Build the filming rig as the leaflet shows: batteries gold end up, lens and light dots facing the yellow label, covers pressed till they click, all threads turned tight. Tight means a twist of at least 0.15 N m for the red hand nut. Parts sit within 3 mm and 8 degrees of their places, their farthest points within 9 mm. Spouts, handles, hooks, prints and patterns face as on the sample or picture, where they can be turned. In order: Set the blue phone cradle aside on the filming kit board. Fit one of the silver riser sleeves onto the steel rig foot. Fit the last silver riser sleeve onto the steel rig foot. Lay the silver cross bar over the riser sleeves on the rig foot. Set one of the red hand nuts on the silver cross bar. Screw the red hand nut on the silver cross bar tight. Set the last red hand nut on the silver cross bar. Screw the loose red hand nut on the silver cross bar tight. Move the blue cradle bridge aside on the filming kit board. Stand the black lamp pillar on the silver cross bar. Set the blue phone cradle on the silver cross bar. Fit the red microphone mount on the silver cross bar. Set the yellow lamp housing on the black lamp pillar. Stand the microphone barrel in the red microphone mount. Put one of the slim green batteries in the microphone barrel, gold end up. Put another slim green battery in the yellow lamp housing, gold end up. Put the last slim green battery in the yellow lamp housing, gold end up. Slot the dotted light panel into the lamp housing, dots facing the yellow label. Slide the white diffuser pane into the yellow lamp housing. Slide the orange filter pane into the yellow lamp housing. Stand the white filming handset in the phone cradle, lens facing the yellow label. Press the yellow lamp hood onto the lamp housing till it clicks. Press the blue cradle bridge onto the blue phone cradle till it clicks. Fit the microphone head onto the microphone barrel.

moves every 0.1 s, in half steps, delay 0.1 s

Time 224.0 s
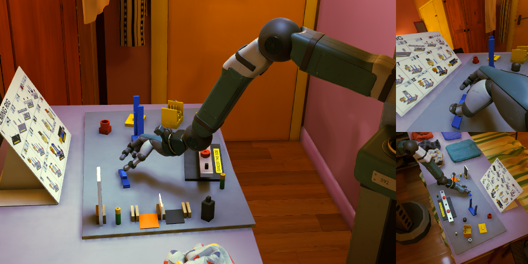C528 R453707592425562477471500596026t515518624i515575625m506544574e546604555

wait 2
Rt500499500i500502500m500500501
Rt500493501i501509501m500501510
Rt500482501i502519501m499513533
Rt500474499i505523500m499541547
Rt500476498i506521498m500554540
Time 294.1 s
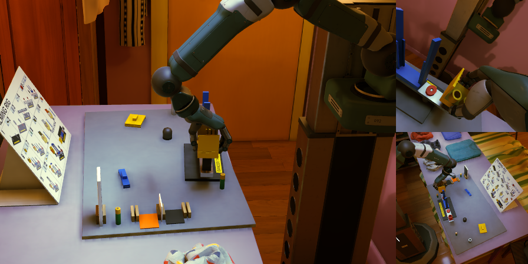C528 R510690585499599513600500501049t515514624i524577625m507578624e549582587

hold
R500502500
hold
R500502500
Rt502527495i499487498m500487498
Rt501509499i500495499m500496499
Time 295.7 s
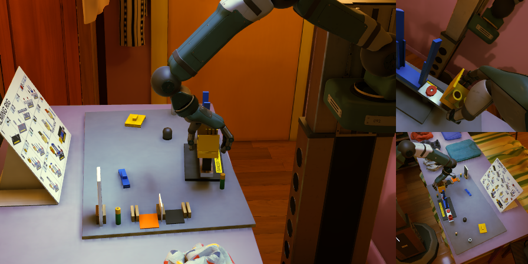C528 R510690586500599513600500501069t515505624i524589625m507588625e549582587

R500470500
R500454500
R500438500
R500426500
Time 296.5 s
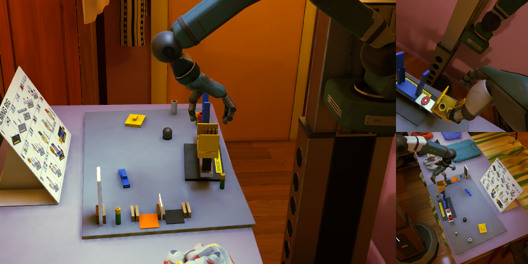C528 R510666586500599513600500501068t515505624i524589625m507588625e557571588

R502458499
R502478499
R500494500
hold
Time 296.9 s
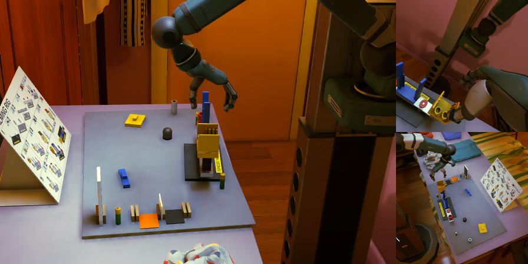C528 R510659586500599513600500501068t515505624i524589625m507588625e560567589

hold
hold
B495500500
B486500500
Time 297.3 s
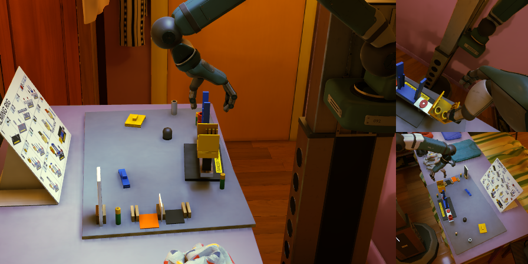C528 R510659586500599513600500501068t515505624i524589625m507588625e560567589

B476500500
B467500500
B459500500
B451500501
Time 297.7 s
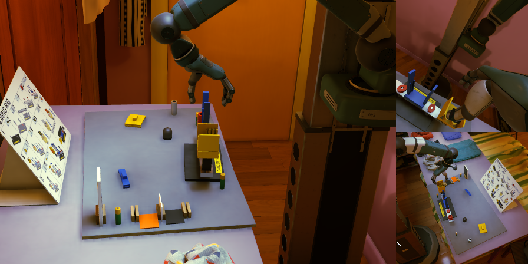C528 R509659597500599513600500501068t515505624i524589625m507588625e559567598

B444500501
B439500501
B435500500
B432500500
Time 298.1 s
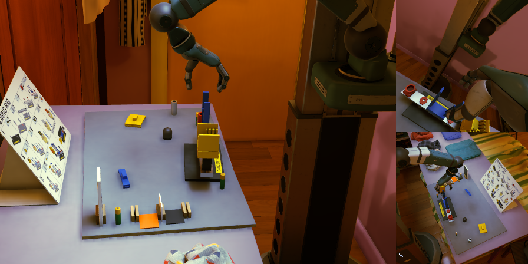C528 R506659621500599513600500501068t515505624i524589625m507588625e556567621

B430500501
B430500501
B432500501
B434500500
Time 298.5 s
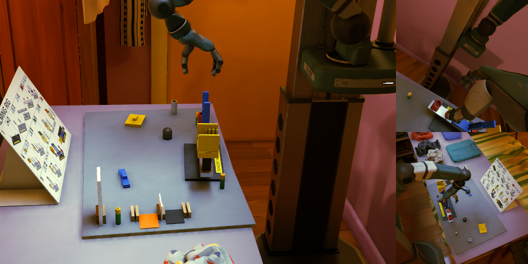C528 R503659651500599513600500501068t515505624i524589625m507588625e553567650

B439500500
B444500500
B451500501
B459500501
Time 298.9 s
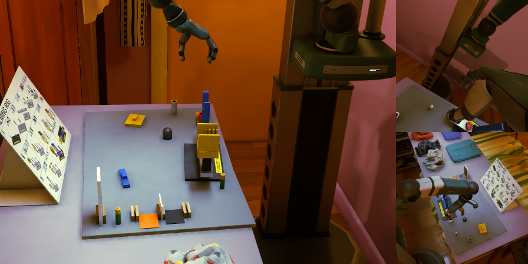C528 R500659676500599513600500501068t515505624i524589625m507588625e551567677

B467500500
B476500500
B486500500
hold
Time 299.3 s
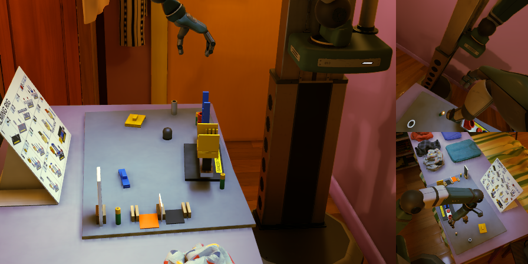C528 R499659689500599512600500502068t515505624i524589625m507588625e549567692

hold
hold
hold
hold
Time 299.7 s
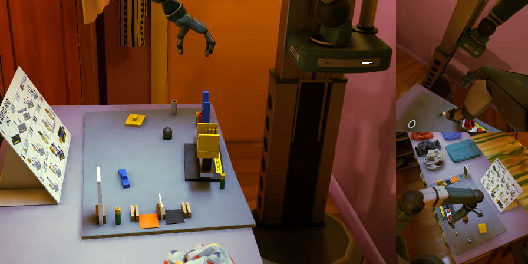C528 R499659689500599513600500502068t515505624i524589625m507588625e549567693

hold
R500504500504508505500t500504500i500498500m500498500
R498508501510516512500t500513500i500488500m500488500
R497516503514526521500t500513500i500488500
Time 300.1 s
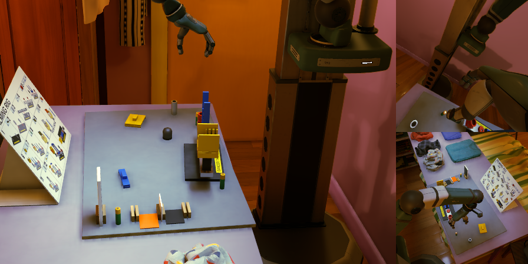C528 R499659689498599515600503498065t515507624i524588625m507587625e549567693

R495524504518534526500t500512500i500488500m500488500
R493530504521544529500t500502500i500499500m500499500
R491534505520550532500t501512498i499494499m500495499
R491536505518552534500t500502500i500496500m500496500
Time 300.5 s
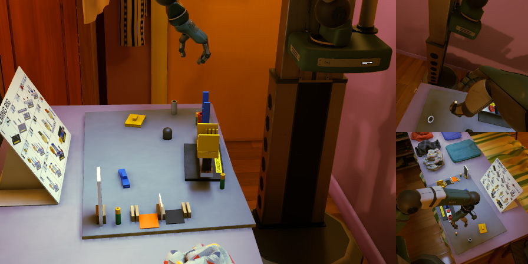C528 R497665691485594531593524472042t515519624i524576625m507576625e551565693

R492534507514552533500t500502500
R490534507512554532500t500503500i500498500
R488534508509556531500t501517496i499492498m499493498
R488534508507558529500t500503500i500497500m500498500
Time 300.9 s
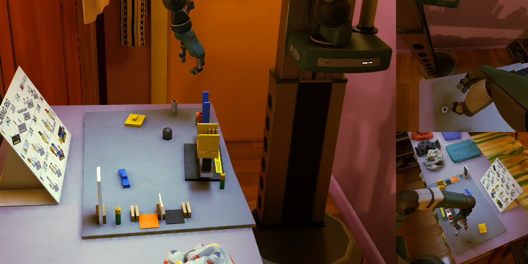C528 R495672692480585548567548443032t516524624i524571625m507571625e554563694

R488534508503558530500t499495502i500501501m500501501
R486532508501558531500t499490502
R486532508498558530500i500503500
R488532508495558526500
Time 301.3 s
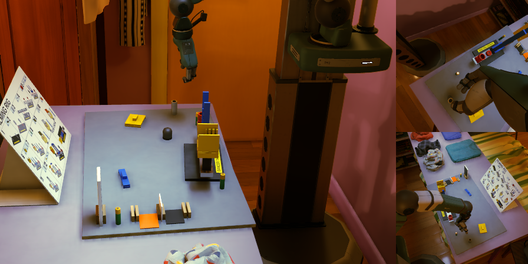C528 R492679694485580558525560424032t515524624i524570626m506571625e554562695

R488532510493558527500t500499500
R486530510491558528500
R486530508489558526500
R488530508487556527500
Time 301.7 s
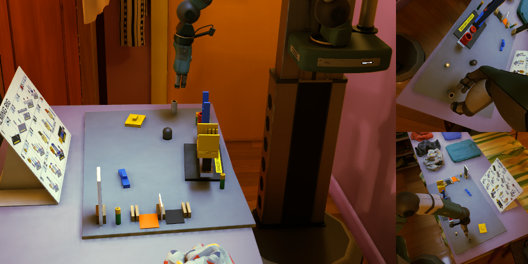C528 R489686696495581558479556420034t515523624i524571625m506571625e554562697

R488530510483556526500
R489528512481556527500
R489528512479556527500
R489528512476554526500
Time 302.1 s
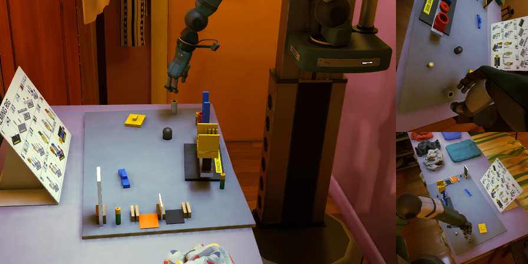C528 R487693698501588548437538432034t515522624i524571625m506571625e553563699

R491528511476552524500
R493526510476546524500
R493524510477540521500
R495520510480532518500
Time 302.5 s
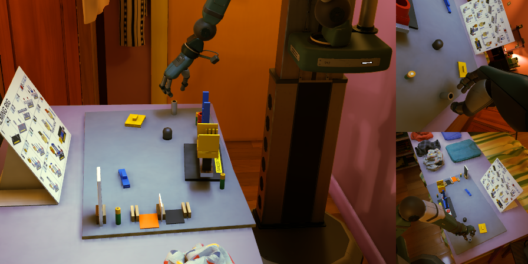C528 R485699700500595531411514456034t515522624i524571625m506571625e550565701

R494516508484526515500
R497516505488518510500
R499514504492512507500
R499508502
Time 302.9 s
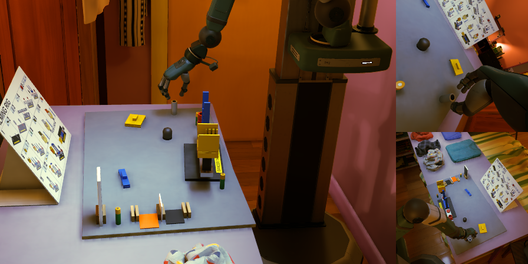C528 R484703701495598520404501471034t515522624i524571625m506571625e547568703

hold
R500500500
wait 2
R500516500
R500534500
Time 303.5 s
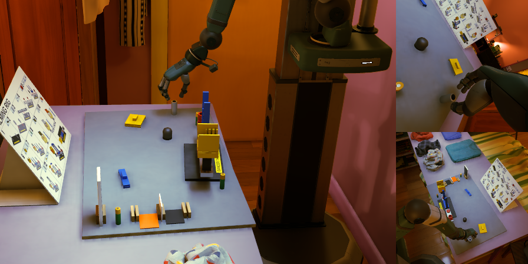C528 R483703701494598520404500472034t515522624i524571625m506571625e546569703

R500536500
R500528500
R502514499
hold
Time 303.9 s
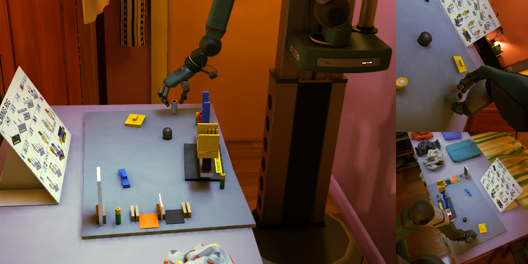C528 R483710701494598520404500472034t515522624i524571625m506571625e542574703

R500500500
hold
Rt500505500i500496500m500495500
hold
Ri500496500m500495500
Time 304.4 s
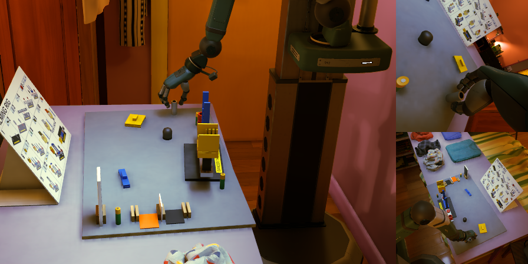C528 R483711701494598520404500472030t515524624i524570625m506569626e541575703

Rt500504500i500496500m500495500
Rt500504500i500496500m500495500
Ri500496500m500495500
Rt500504500i500496500m500494500
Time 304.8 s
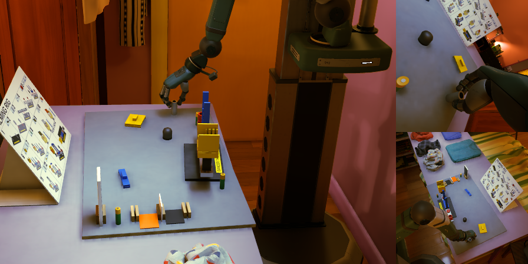C528 R483711701494598520404500472019t515529624i524565625m506563626e541575703

Rt500504500i500496500m500494500
Rt500499500i500496500m500500499
Ri500495500m500501499
Rt500505499i500499500m500496499
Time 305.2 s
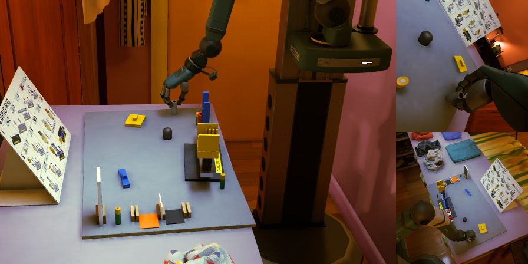C528 R483711701494598520404500472016t515529625i524561625m506560626e541575703

Rt501511497i499498499m500493498
Ri499500499m500494499
Ri499498499m499495498
Rt500510498i500496499m499494498
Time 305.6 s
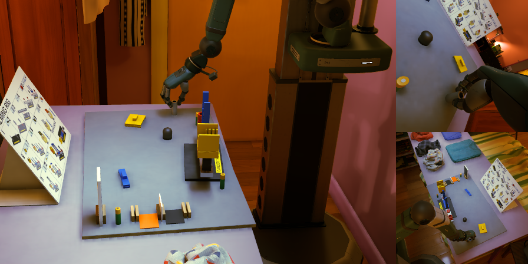C528 R483711701494598520404500472014t516531624i523561625m507559626e541575703

Rt500509498
Rm500494497
R500498500
R500486500
